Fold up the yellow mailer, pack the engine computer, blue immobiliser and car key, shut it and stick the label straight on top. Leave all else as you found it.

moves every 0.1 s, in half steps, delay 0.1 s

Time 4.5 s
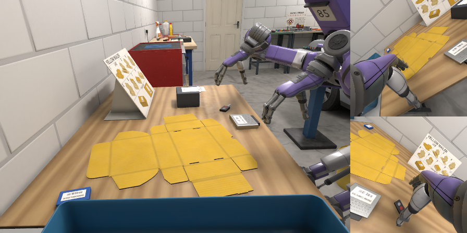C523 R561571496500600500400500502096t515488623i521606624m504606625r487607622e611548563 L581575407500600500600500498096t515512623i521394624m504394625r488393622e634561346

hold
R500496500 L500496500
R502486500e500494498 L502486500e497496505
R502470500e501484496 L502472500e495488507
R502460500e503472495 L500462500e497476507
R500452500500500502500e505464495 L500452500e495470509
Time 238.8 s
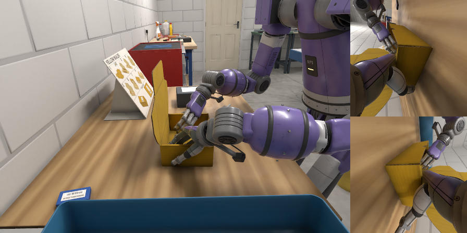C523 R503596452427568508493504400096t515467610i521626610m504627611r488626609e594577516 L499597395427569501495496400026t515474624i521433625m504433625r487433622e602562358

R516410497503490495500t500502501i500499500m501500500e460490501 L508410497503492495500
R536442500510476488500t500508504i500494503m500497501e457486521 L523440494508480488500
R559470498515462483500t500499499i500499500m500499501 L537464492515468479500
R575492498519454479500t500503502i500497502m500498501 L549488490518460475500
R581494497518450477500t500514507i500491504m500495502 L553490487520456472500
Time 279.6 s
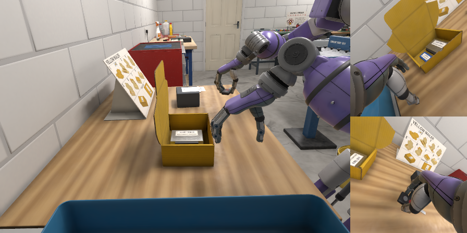C523 R552577486497600501407497537029t514518625i521562626m504562625r487561622e632539531 L540574379500600500598500478084t515503624i521404625m504404625r487404622e608558322

R472502395500476500500t500523495i500489497m500495498
R473502397500476500500t501529492i499486495m500493497r501496499e435540440
R472502395498476500500t501528493e435532440
R473500397498476500500t501525494
R473502399500476500500i500487496m501494498
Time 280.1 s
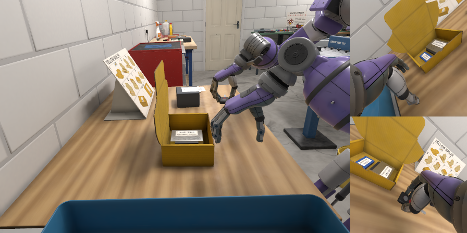C523 R545577462497600501402497518028t514519624i520562626m503562625r488561622e615552515 L540574379500600500598500478084t515503624i521404625m504404625r487404622e608558322

R473500399500476500500t500523495i500488496
R473500397498476500500t500521495i500489496m501495498
R473500399498478500500t500519496i500490497
R476500407500480500500t500518496m500496498r500497499e455500439
R486500438500486502500t500519496
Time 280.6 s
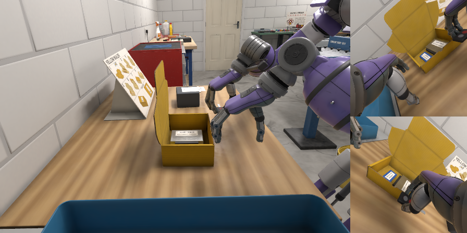C523 R537578432497600500400497495028t514519625i521562626m504562625r488561622e600557497 L540574379500600500598500478084t515503624i521404625m504404625r487404622e608558322

hold
Rt500521495i499489496m500495498r500496498
R500500502498500500500i499488496
Rt500522495m500494498
Rt501525494i499487496 B501500500
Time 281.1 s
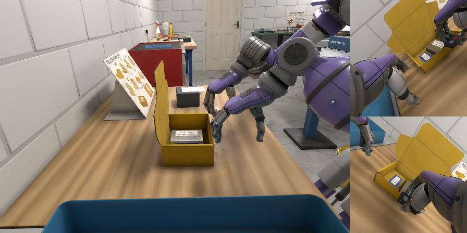C523 R536578427497600500401496490028t514519624i521562626m504562625r487561622e597557492 L540574379500600500598500478084t515503624i521404625m504404625r487404622e608558322

B510500502
B525499504
R494502501t500523495r501497499 B540499506
B549499507
Rt500521495i500488496 B547499507
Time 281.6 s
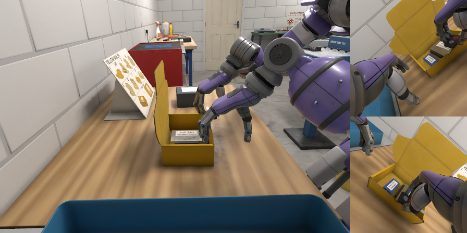C523 R527577427496600499401496489028t514519625i520562626m504562625r487561622e587557492 L532573378500600500598501479084t515503624i521404625m504404625r487404622e600558322

Rt500520496i500489496m501495498 B537499506
Rt500518496r500498499 B520500503
Ri500490497
Rt500520496i500489497r500497499
Rt501524495i499488496m500494498
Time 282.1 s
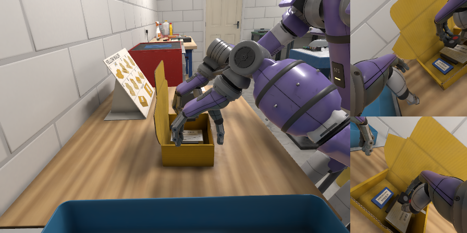C523 R510578426497600499401497488028t514519625i521562626m504562625r488561622e570557492 L516574378500600500598500480084t515503624i521404625m504404625r487404622e586558323

Ri499487496
Rt500522495i499488496
Rt500520495
Rt500519496i500489496m500495498
Rt500518497i500490497
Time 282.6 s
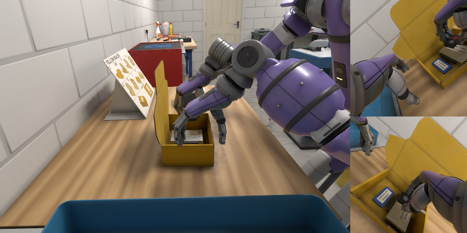C523 R511577426497600499401496488028t514519625i521562626m504562626r487561622e570557492 L517574378500600500598500480084t515503624i521404625m504404625r487404622e587558323

Rt500519496
hold
R500502502
R501512508
R502520512
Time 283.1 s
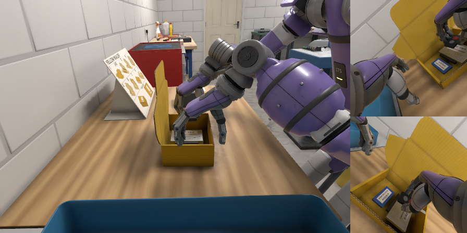C523 R511578426497600499401497488028t514519625i521562626m504562625r487561622e570557492 L516574378500600500598500480084t515503624i521404625m504404625r487404622e586558322

hold
R503504504
hold
R500500500
R500508500
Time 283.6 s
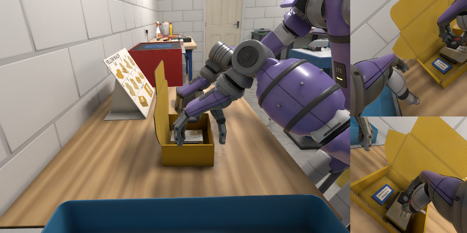C523 R512580428497600499401497488028t514519625i521562626m504562625r487561622e572558494 L517574378500600500598500480084t515503624i521404625m504404625r487404622e586558322

R500534500t500518497
R502558500
R502568500
R500562500
R500544500t500516497i499491497m500496499r500498499
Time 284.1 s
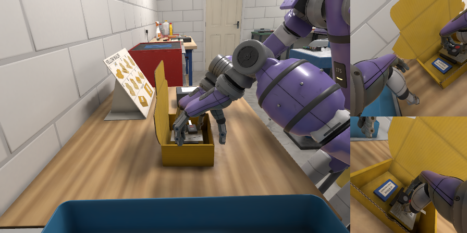C523 R512592427497600499401497488028t514519625i521562626m504562625r487561622e576560494 L517574378500600500598500480084t515503624i521404625m504404625r487404622e586558322

R500524500500500500500t500515497
R500514500i500492498
R500512500
hold
Rt500514497r501499499
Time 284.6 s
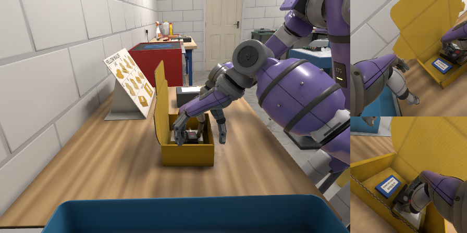C523 R512597427497600499401497488029t514519625i521562626m504562626r487561622e579562494 L517574378500600500598500480084t515503624i521404625m504404625r487404622e586558323

hold
Rt500515497
R500500500t501519497i499490497m501495498r500499500
hold
hold
hold
R500500500
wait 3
Rt501516497i500491497m500496498
R500502500t500507499i500496499m500498499r500499500
R500504500t500499500i500501500m500501500r500501500
Rt500499500
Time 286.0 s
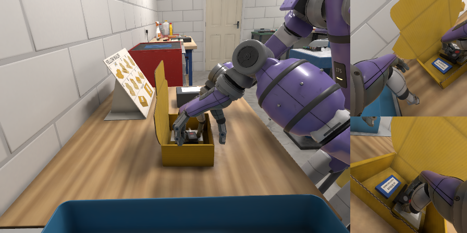C523 R512597427497600499401497488029t514519625i521563626m504563626r488562622e579562494 L517574378500600500598500480084t515503624i521404625m504404625r487404622e586558322

Rt500498500i500502500m500502500r500502500
Rt500497500i500502500m500502500r500503500
Rt500495500i500505500m500505500r500505500
Rt501493499i500511499m500511499r500511500
Ri500509499
R502504500m500505500
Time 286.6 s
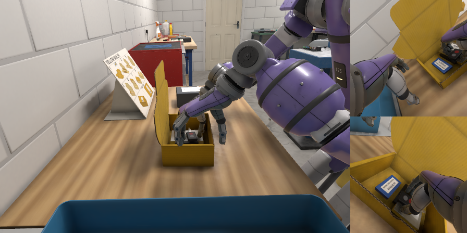C523 R511597427497600499401497488044t515514624i521572626m504572625r488572622e579562493 L517574378500600500598500480084t515503624i521404625m504404625r487404622e586558322

Rt501498500i500501500
Rt501499501
hold
Rt501500501
R500504500
R500502500t501502500i500499500 L500498502t500496500i500502500m500502500r500501500
R500468500t500506500 L496474523501498506500t500491500i500508500m500508500r500507500
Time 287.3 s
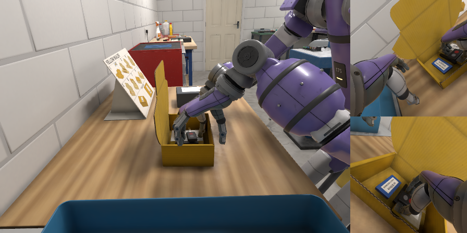C523 R512597427497600499401497488047t515513624i521575625m504575626r488575622e579562493 L517574378500600500598500480084t515503624i521404625m504404625r487404622e586558323

R500424500t500502500 L488444551502494512500t500486500i500513500m500512500r500512500
R499410506502490502500t500508499i500496499m500497499 L485426569501492516500t500486500i500513500m500512500r500512500
R504430513505478503500t500501500i500501500m500499500 L486424571501492518500t500487500i500512500m500512500r500512500
R506460523505462505500t500502500i500501500 L486422571503494518500t500490500i500511500m500512500r500512500
R509486529507448507500m500501500 L485424569503494516500t500495500i500504500m500501500r500506500
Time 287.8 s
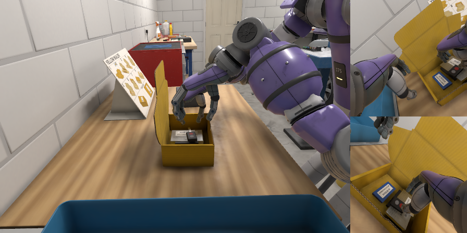C523 R512582429496600501402496480038t515520624i521572625m504573625r488575622e574558496 L513560390489599501598511485051t515485624i521420625m504419625r487418622e575558334

R510498535509442507500e516458574 L484424572501494518500t500502500m500501500r500501500
R510502537509440507500r500499500e516454574 L484424572501492518500t500498500i500502500m500503500r500502500
R508502537507440507500 L484424572503492518500t501491499i500506499m500504499
R510502537507440507500 L483426568503494516500t500500501i500501500m500501500r500501500e442452564
R510500537510440509500 L467436558500496514500t500497500i500502500m500501500r500501500e443434536
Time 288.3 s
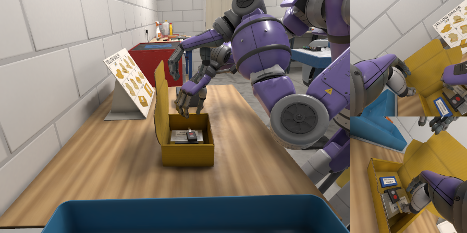C523 R514580437488599505424494435040t515519624i521574625m504574625r488575622e578548513 L509540409474596502596526492036t515478624i521428625m504426625r487426622e557552353

R510502537510440509500 L448452543500496510500t499502500i500499500e451428510
R508504537509440507500 L423472527501498506500e466444502
R508502537509440507500 L409484513i500499500e478464504
R510508535507442507500 L430494504
R509514531507448507500 L469498499502500502500
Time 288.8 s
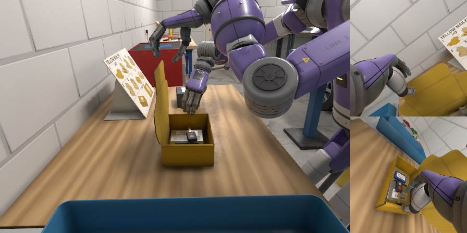C523 R516581447478597504470497405040t515519624i521574625m504574625r488575622e581536524 L493528419466594501594534495036t515478624i521428625m504427625r487427622e546537359

R506512521505466505500
hold
hold
hold
R500512502t500502500i500499500m500499500r500498500 L500516500t500499500m500501500r500502500
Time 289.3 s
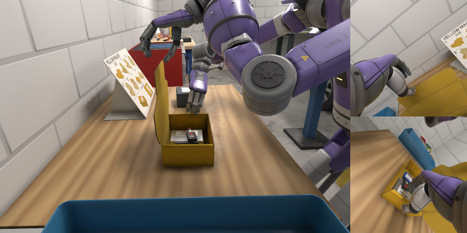C523 R518583452474597501495500400040t515519624i521574625m504574625r488575622e582534526 L489528419466594502594534495036t515479624i521428625m504427625r487427622e546536359

R502524502500498500500t500505500i500496500m500495500r500495500 L502530502t500496500i500504500m500504500r500505500
R502532502i500496500r500495500 L502540502m500504500r500505500
R500528502t500504500i500496500m500495500r500495500 L500538502500498500500t500496500i500504500m500504500r500506500
R500528502t500504500i500496500m500495500r500495500 L500538502t500497500i500504500m500504500r500506500
R502526502t500504500i500496500m500495500r500495500 L502536502t500497500i500504500m500504500r500506500
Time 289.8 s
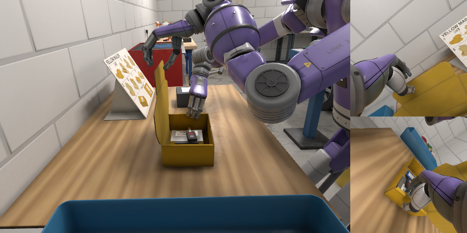C523 R518587452474597501495500400031t515524624i521570625m504570625r488570622e583536525 L489534419466594502594535496029t515475624i521431625m504431625r487432622e548541358

R500516502t500504500i500496500m500495500r500495500 L502522502t500497500i500504500m500504500r500506500
Rt500504500i500496500m500495500r500495500 L500508500t500496500i500504500m500504500r500506500
Rt500504500i500496500m500495500r500495500 Lt500496500i500504500m500504500r500506500
Rt499504500i500496500m500495500r500495500 Lt500496500i500504500m500504500r500506500
Rt499504500i500495500m500495500r500495500 Lt500496500i500504500m500504500r500506500
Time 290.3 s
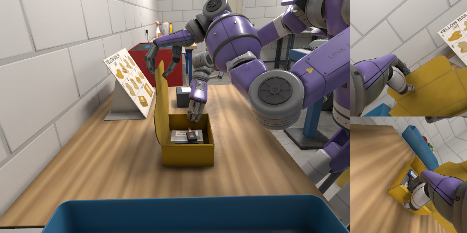C523 R518592452474597501495500400017t516530624i521563625m504561625r488561622e583538525 L490540420465594501594535496017t515470624i521438625m504438625r487443622e550543357

Rt500505500i500495500m500501500r500499500 Lt500496500i500504500m500504500
Rt500505500i500495500 Lt500496500i500504500m500504500
Rt500505500i500499500 Lt500498500i500504500m500505500
Rt500505500 Lt500501500i500505500m500505500
Rt502516494i499489496m500494498r500496498 Li500505500m500505500
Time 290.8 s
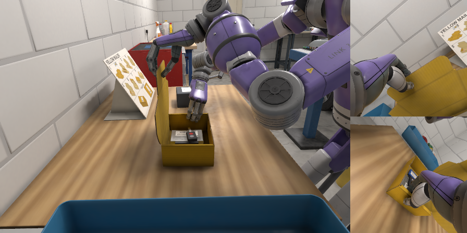C523 R518592452474597501495500400009t515536625i521559626m504561626r488559622e583538525 L490540420466594501594534496006t515465624i521444625m504445625r487447622e550543357

Rt504531484i499479491m500489495r500494497 Lt501491497i499503498m500501499r501503499
Rt506541473i498472485m500486493r501492497 Lt503473490i499512494m500505497r501505498
R502502500t506540474i497473486m501488494 L504500499500500502500t505460479i498519489m500509494r501507497
R502504500t506541474i496473486 L520502499500500512500t506458475i498522487m501511493r501509496
R500508500t506541475m501488495 L538504500502500524500i497523487m501512493
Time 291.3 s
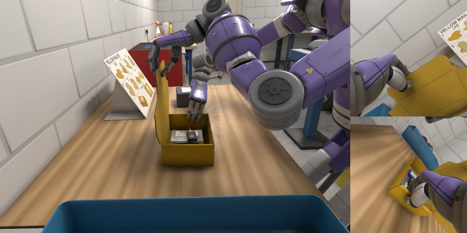C523 R518592452474597501496500400003t515539624i522557625m504558624r488558621e583538525 L490540420465594501594535496000t515462624i521449624m504448624r487448622e550544357

R500514500 L549506500501500530500t506460476r502510495e527526469
R500518500 L549508500501500532500m501512493
R500518500502502498500 L546512498501500532500
L546516498504500534500
L540520499502498536500
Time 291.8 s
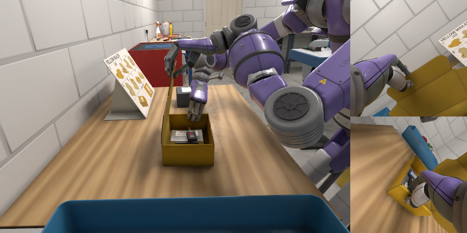C523 R518592452473596501495499400003t515539624i521557625m504557625r488558621e584538524 L501541419442582503582558495000t515461623i521449624m502449624r486448622e558550349

L536522500502498538500
L528528499502498536500e536524474
L520532499502500536500e533520476
L506540501502498536500e529518481
L490548502501498530500
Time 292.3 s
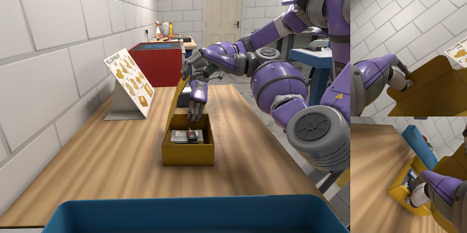C523 R518592452473596501495500400003t515539624i521557625m504557624r488558621e583538524 L510545419418557505557582497000t515461623i521449624m502448624r486448622e567557342

L472552503501500518500t507460475m503511494r502509496
L460552503501500506500
L466536502
hold
hold
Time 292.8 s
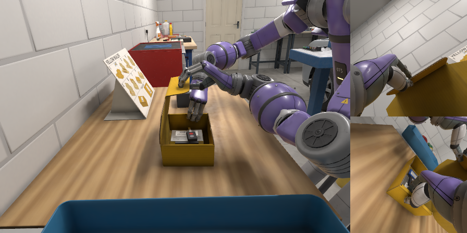C523 R518592452473596501495500400003t515539624i521557625m504557625r488558621e583538524 L506550419409541505541591498000t515461623i521449624m502447624r487449622e570559341

hold
L478528502
L470532501
R500518498 L474532500
hold
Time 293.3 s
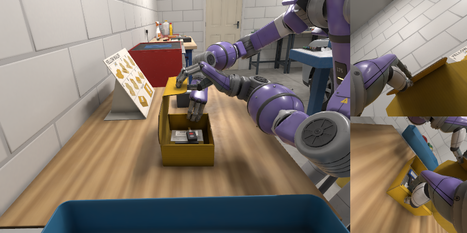C523 R518592452473596501495500400003t515539624i521557625m504557625r488558621e583538524 L505551419408540505540592498000t515461623i521449624m501447624r487448622e570559341

L488530500
L488530500500500488500
hold
L494528501t504470485i498517492m503510496r502506498
L508530513502500486500t501491497i499505498m501503499r500502499
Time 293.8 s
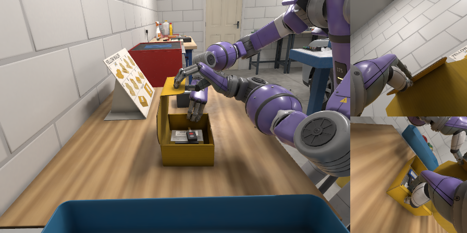C523 R518592452473596501495500400003t515539624i521556625m504557624r488557621e583538524 L503551419408539505539592497000t515460623i521448625m501446624r486448622e570559341

L520530521t500501500i499500500m499500500r500499500
L516530522t500501500i500500499m499500499r500500499
L501532518500502490500t501500499i501501499m500501498r501500499e500504510
L491530510t501500499i501501499m501501498r500500499
L488530504t502502499i500497499m501499498r500495499
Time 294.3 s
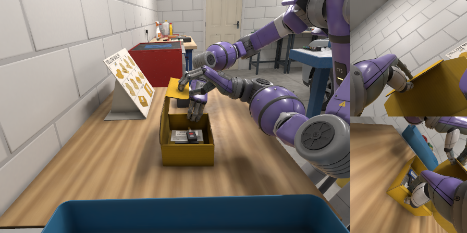C523 R518592452473596501495500400003t515538624i521556625m504557624r488557621e583538524 L507555421410543504543590498010t513466624i522442626m500440626r486443623e571561343

L486532502t502508500i500490499m502493499r501485499
L486532502t502512500i499487499m504490499r501488498
L486528502t500509500i499488498m504492499r501490499
L486526500t500504500i499493499m504497499r501497500
L484524501t499500501i499497500m504502500
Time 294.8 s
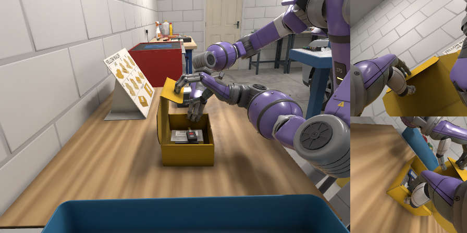C523 R518592452473596501495500400003t515538624i521556625m504557624r488557621e583538524 L506560422410544505544590498038t516478624i521426625m503424625r487429621e572562344

L482522501i500502501m503505500
L486516500t500499500i500505501m501507500r500502500
Lm501509500
Li500504500m499509499
Li500503500m499509499
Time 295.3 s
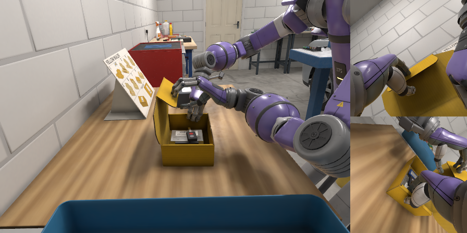C523 R518592452473596501495500400003t515538624i521556625m504557624r488557621e583538524 L504563422411544505544590498038t515478624i521426625m507423626r487428622e572562344

Lm499509498
Lm500508498
Lm499507498
Li500499500m499506499
Le526520508
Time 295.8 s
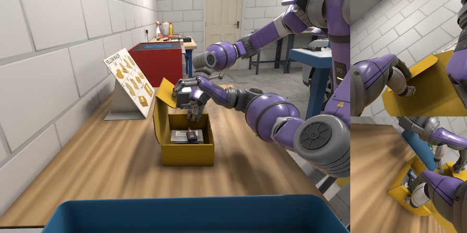C523 R518592452473596501495500400003t515538624i521556625m504557624r488557621e583538524 L504563422411545505544590497033t515478624i521429625m506429624r487429622e572562344

Lm499504500e551538516
Lm499503500e564544522
Lm499502500e565542526
Le566538532
Lm500501500e567534536
